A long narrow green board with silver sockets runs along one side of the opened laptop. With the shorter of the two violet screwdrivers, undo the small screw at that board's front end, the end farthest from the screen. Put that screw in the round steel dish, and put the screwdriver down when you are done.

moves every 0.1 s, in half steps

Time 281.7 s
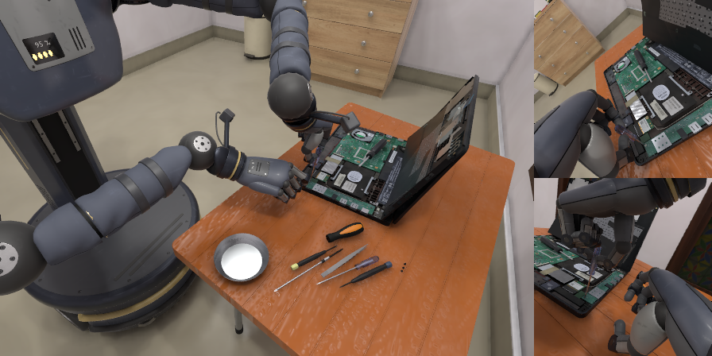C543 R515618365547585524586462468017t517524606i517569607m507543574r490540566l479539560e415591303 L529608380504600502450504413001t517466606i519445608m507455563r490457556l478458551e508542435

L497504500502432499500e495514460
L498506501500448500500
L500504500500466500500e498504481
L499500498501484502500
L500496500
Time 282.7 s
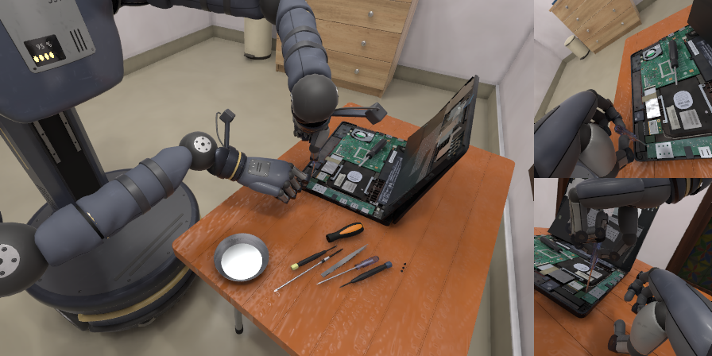C543 R515619365547585524586462468017t517524606i517569607m507543574r490540566l479539560e415591303 L529605380504600504476504403001t517466606i519445608m507455563r490457556l478458551e508540429

L498498501500560500500
L501500502500588500500e505468550
L504500502500606500500
L503500500500610500500
L503500500500610500500e493472592
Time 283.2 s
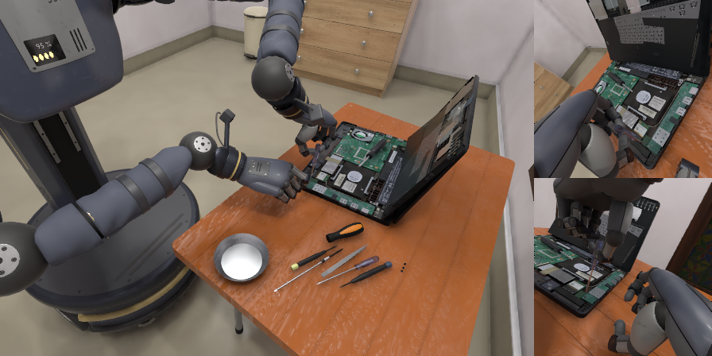C543 R515619366547585524586462468017t517524606i517569607m507543574r490540566l479539560e415591303 L530605380505600500409504459001t517466606i519445608m507455562r490457556l478458551e509533444

L503500500500612500500
L502500499498612501500e477480607
L503500497498612501500
L502498496500604500500
L503498497499588498500e478484552
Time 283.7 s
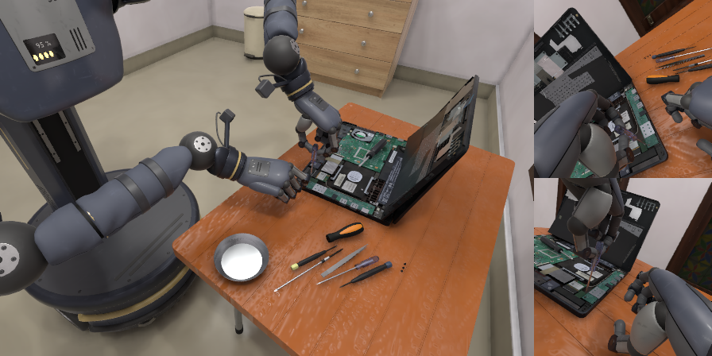C543 R515619366547585524586462468017t517524606i517569607m507543574r490540566l479539560e415591303 L530605380502600497417504556001t517466606i519445608m507455562r490457556l478458551e503528469

L502500499498578501500
L502500499498568501500
L504498499498554501500
L503498497498544501500
L503498497499542498500
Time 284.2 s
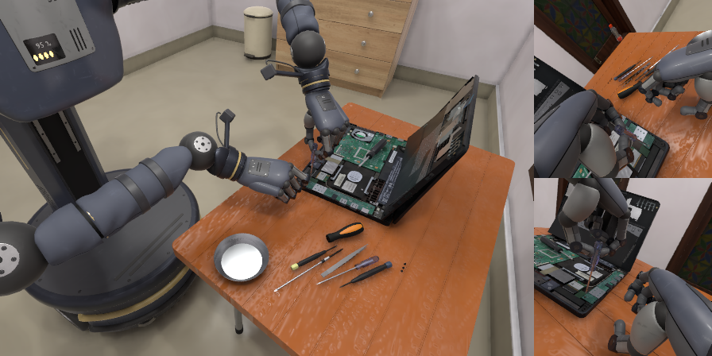C543 R515619366547585524586462468017t517524606i517569607m507543574r490540566l479539560e415591303 L530605379499600495459504591001t517466606i519445608m507455562r490457556l478458551e501522472

L502500499499542498500e501520502
L500500497500542500500e500550510
L499502498501550502500e502568509
L497500500500560500500e502570496
L497498500499566498500e506566482
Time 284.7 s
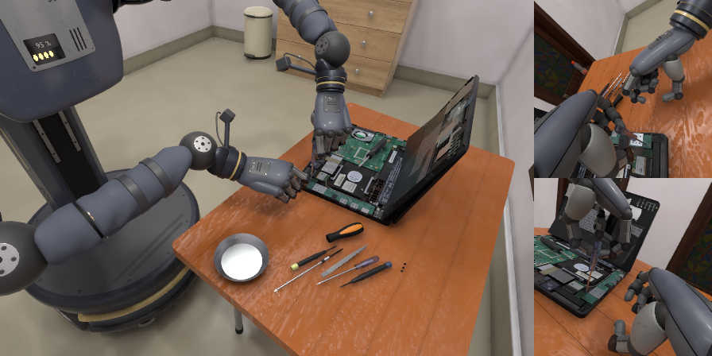C543 R515619366547585524586462468017t517524606i517569607m507543574r490540566l479539560e415591303 L530605379497600496506504600001t517466606i519445608m507455562r490457556l478458551e501534473

L499498498500576500500e511560463
L497500497500594500500
L496500498500608500500
L496500498500614500500e527508385
L496498498500602500500
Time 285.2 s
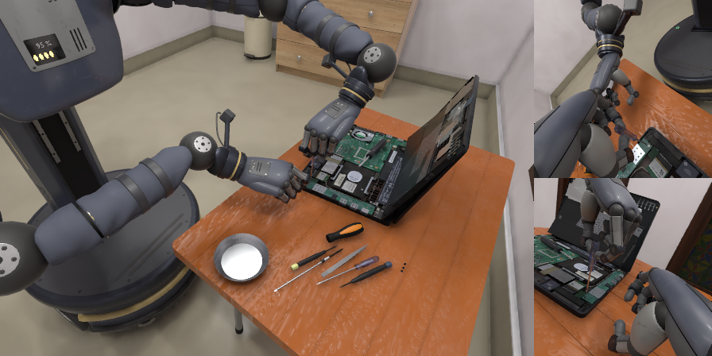C543 R515619366547585524586462468017t517524606i517569607m507543574r490540566l479539560e415591303 L529605378494600499584505554001t517466606i519445608m507455562r490457556l478458551e507544452

L499496498502578499500
L500498500502548499500e504488448
L501500502502520499500
hold
hold
hold
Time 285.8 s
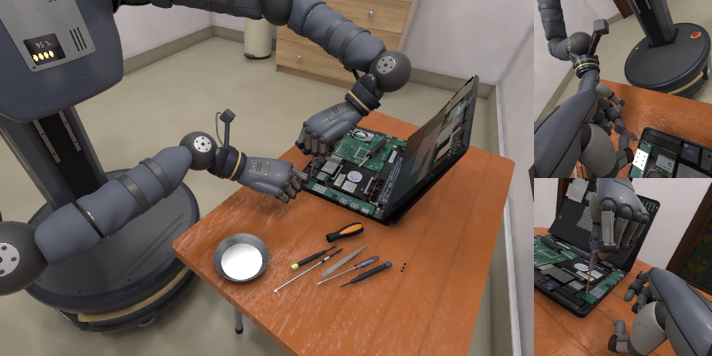C543 R515619366547585524586462468017t517524606i517569607m507543574r490540566l479539560e415591303 L529605379495600501596505527001t517466606i519445608m507455562r490457556l478458551e508543440

L499504498502500499500
L500510500
L500512500503500500500
L500510500
L500508500
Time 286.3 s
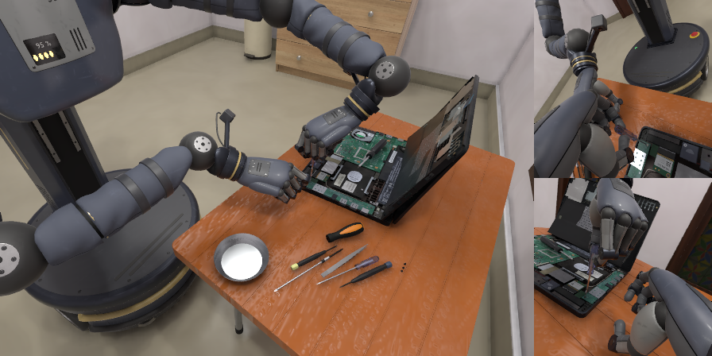C543 R515619366547585524586462468017t517524606i517569607m507543574r490540566l479539560e415591303 L528607379495600502596504527001t517466606i519445608m507455562r490457556l478458551e508544439

L500508500
L500506500500492500500
L501506502500480500500
L501506502500468500500
L501506502500460500500e497496544
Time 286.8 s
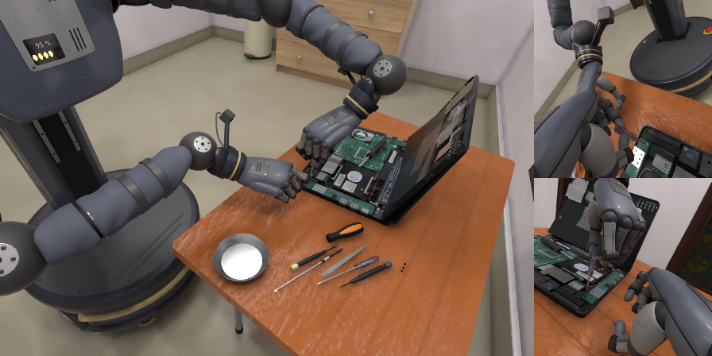C543 R515619366547585524586462468017t517524606i517569607m507543574r490540566l479539560e415591303 L529608378495600502592504540001t517466606i519445608m507455562r490457556l478458551e508545443

L501506502500456500500
L501506502500454500500
L501506502498454501500
L501506502498454501500
L500506503500454500500
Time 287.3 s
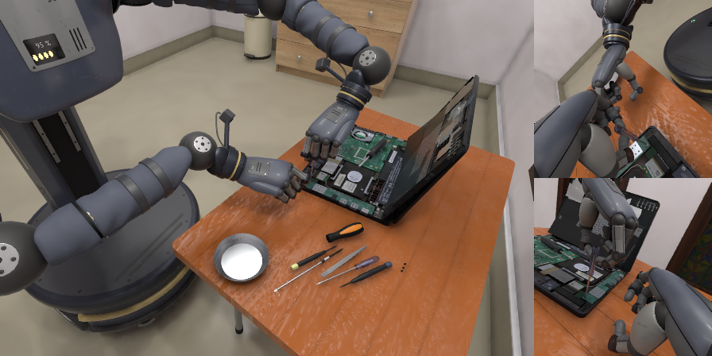C543 R515619366547585524586462468017t517524606i517569607m507543574r490540566l479539560e415591303 L529608378495600499567504574001t517466606i519445608m507455562r490457556l478458551e506544456

L500506503500454500500
L503506503500454500500e490488542
L501506502500454500500
L500506503500454500500
L500506503498456501500
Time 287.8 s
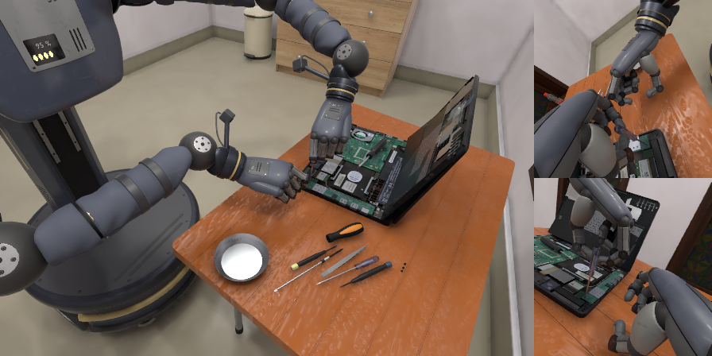C543 R515619366547585524586462468017t517524606i517569607m507543574r490540566l479539560e415591303 L529608378496600497530504595001t517466606i519445608m507455562r490457556l478458551e503542467

L500506503498456501500
L500506503500454500500
L500506503500454500500
L501506504500454500500
L500506503500454500500e494476515
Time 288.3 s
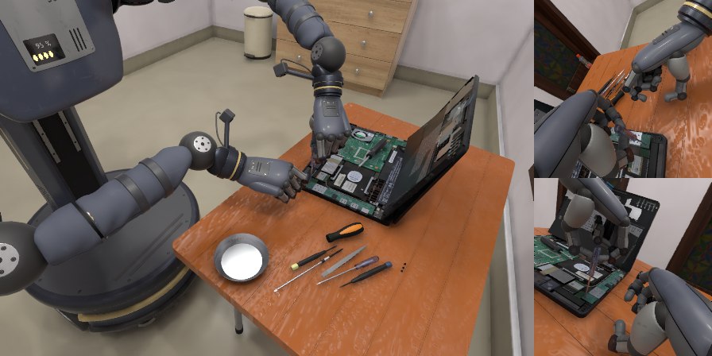C543 R515619366547585524586462468017t517524606i517569607m507543574r490540566l479539560e415591303 L530608379497600495488504599001t517466606i519445608m507455562r490457556l478458551e500538474

L500506503500454500500
L500506503500456500500
L500506503501456502500
L500506503501454502500
L497506503500454500500
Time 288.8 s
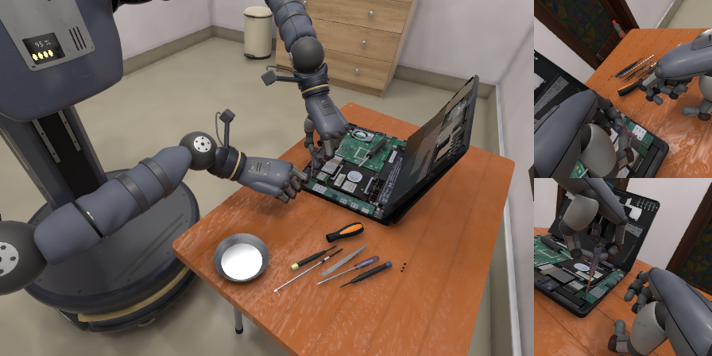C543 R515619366547585524586462468017t517524606i517569607m507543574r490540566l479539560e415591303 L530608379499600495448504586001t517466606i519445608m507455562r490457556l478458551e499535476

L498506504500454500500
L500506503500454500500
L500506503500454500500e507508484
L500506503502454499500
L498506501502454499500
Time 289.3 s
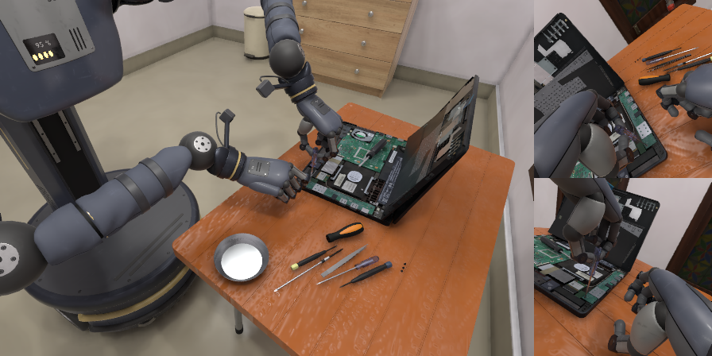C543 R515619366547585524586462468017t517524606i517569607m507543574r490540566l479539560e415591303 L530608380502600494418505556001t517466606i519445608m507455562r490457556l478458551e500538474

L498506501500454500500
L497506503501454502500
L500506503501454502500
L498506501500456500500
L497506503500454500500
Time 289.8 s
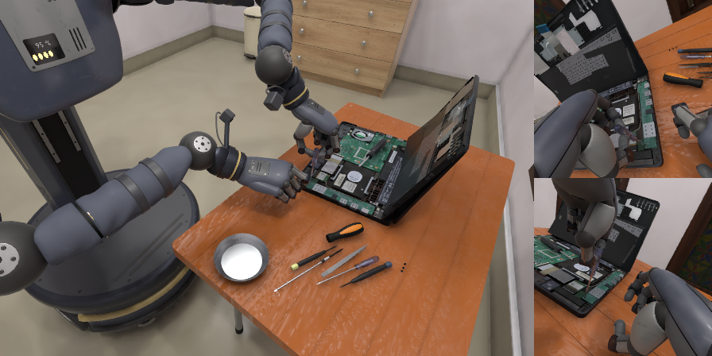C543 R515619366547585524586462468017t517524606i517569607m507543574r490540566l479539560e415591303 L530608380504600495402505517001t517466606i519445608m507455562r490457556l478458551e503542466

L497506503503454500500e514506457
L498506501503454500500
L498506501501454502500
L497506503501454502500
L497506503500454500500
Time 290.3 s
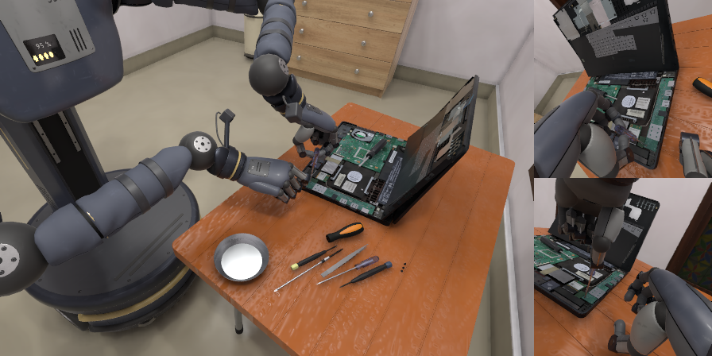C543 R515619366547585524586462468017t517524606i517569607m507543574r490540566l479539560e415591303 L530608380505600497403504474001t517466606i519445608m507455562r490457556l478458551e506545454

L497506500500454500500
L498506501501456502500e504508455
L497506503501456502500
L497506500503454500500
L497506500501454502500e504494458
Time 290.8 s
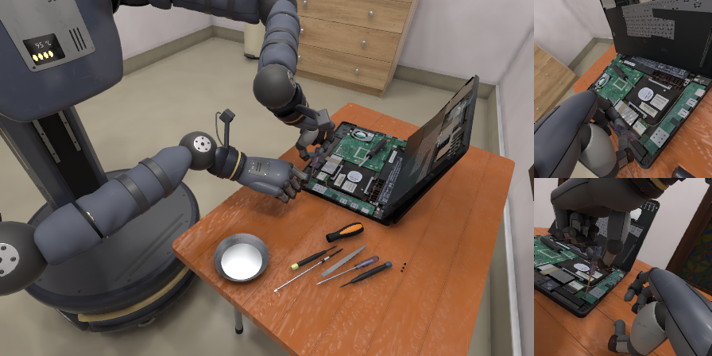C543 R515619366547585524586462468017t517524606i517569607m507543574r490540566l479539560e415591303 L529608380506600500423504437001t517466606i519445608m507455562r490457556l478458551e507548444

L497506500501454502500e506478456
L498506501501454502500e504476458
L497506500500456500500e503476459
L497506500500456500500e502472462
L498506501501454502500e501474463
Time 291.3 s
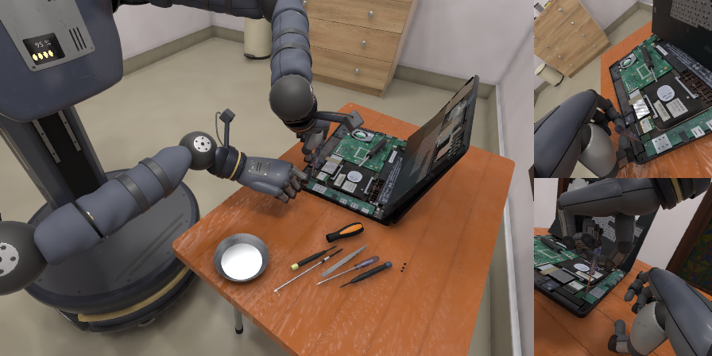C543 R515619366547585524586462468017t517524606i517569607m507543574r490540566l479539560e415591303 L529608380506600502455504411001t517466606i519445608m507455562r490457556l478458551e508541433

L498506501501456502500e499478467
L497506500501464502500e498480476
L497506500500474500500e498482478
L500506500500486500500
L500506500e499488493
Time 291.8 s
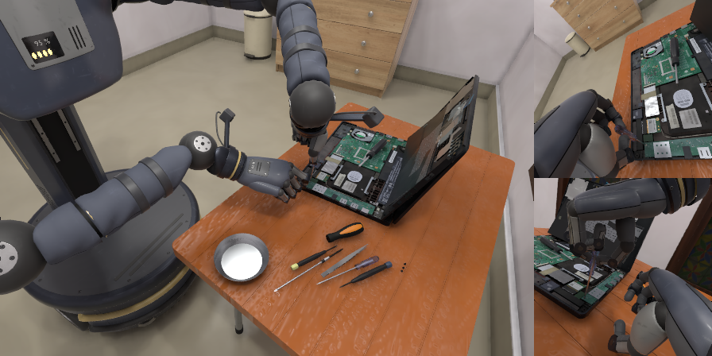C543 R515618366547585524586462468017t517524606i517569607m507543574r490540566l479539560e415590304 L529608380505600503483504402001t517466606i519445608m507455562r490457556l478458551e508536427

L498502501e500486497
L500500500e501484494
L500498500e499484496
L498496501e499486496
L500494500
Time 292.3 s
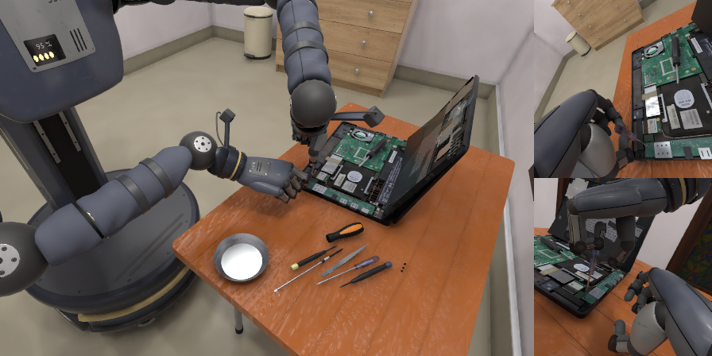C543 R515618365547585524586462468017t517524606i517569607m507543574r490540566l479539560e415591303 L529607380504600504483504402001t517466606i519445608m507455562r490457556l478458551e508531425

L500494500t502483491i504517488
L500492500
L500490500e499482498
L500488500e499478496
L500488500e499482496
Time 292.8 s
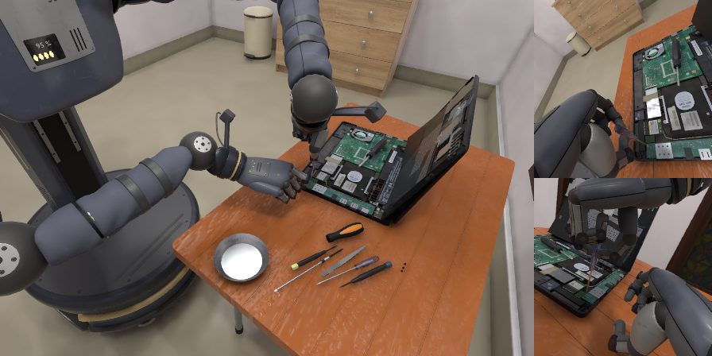C543 R515619366547585524586462468017t517524606i517569607m507543574r490540566l479539560e415591303 L529605380505600503483504402001t517466607i519445608m507455562r490457556l478458551e508528425

L498494501e499488496
hold
hold
hold
L500502500500522500500
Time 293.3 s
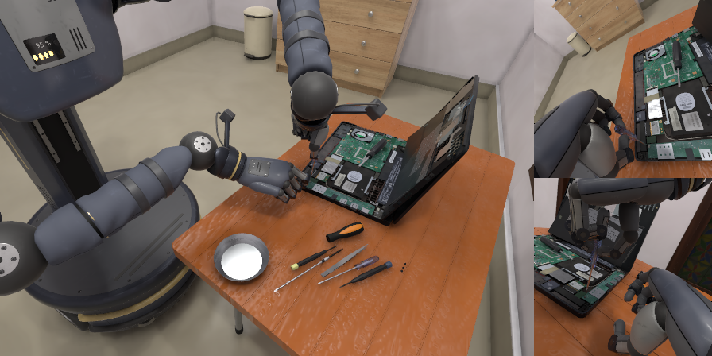C543 R515619366547585524586462468017t517524606i517569607m507543574r490540566l479539560e415591303 L528604380504600503483504402001t517466607i519445608m507455562r490457556l478458551e508527425

L503506500500550500500
L504506502500580500500
L504502502500600500500e502466556
L501498502500610500500
L502498499500612500500e498486592
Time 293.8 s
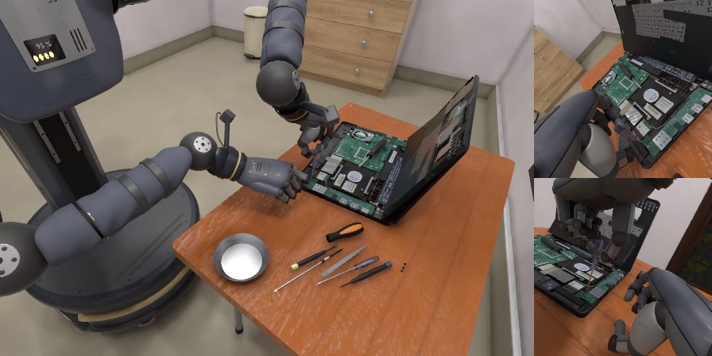C543 R515619366547585524586462468017t517524606i517569607m507543574r490540566l479539560e415591303 L530605380505600500418504442001t517466607i519445608m507455562r490457556l478458551e508520437

L502500499500610500500
L503500500500610500500e486516615
L503500497498612501500
L504500499498610501500
L503498497499598498500e475488570
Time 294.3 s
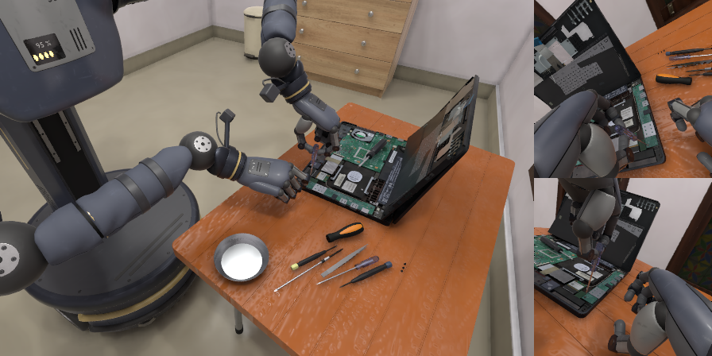C543 R515619366547585524586462468017t517524606i517569607m507543574r490540566l479539560e415591303 L530605380502600496410503543001t517466607i519445608m507455562r490457556l478458551e504522465

L502500499497588500500
L502500499498574501500e491458502
L504498499498550501500
L506496498498532501500
L502498499500526500500e501472479
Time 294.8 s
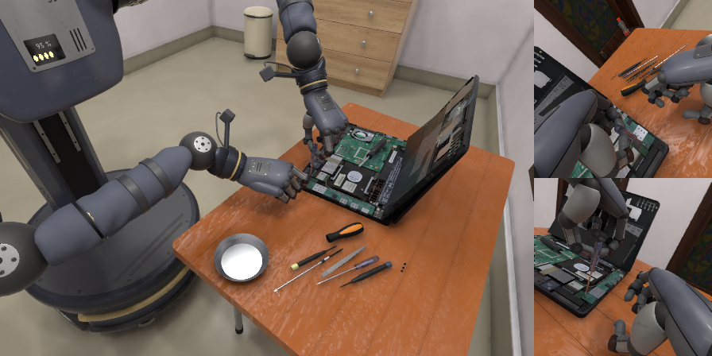C543 R515619365547585524586462468017t517524606i517569607m507543574r490540566l479539560e415591303 L530605379498600495450504587001t517466607i519445608m507455562r490457556l478458551e501511466

L502498499499526498500e501492492
L502500499499526498500e502518509
L502500499500526500500
L500502500501528502500
L500500500500530500500e500562526
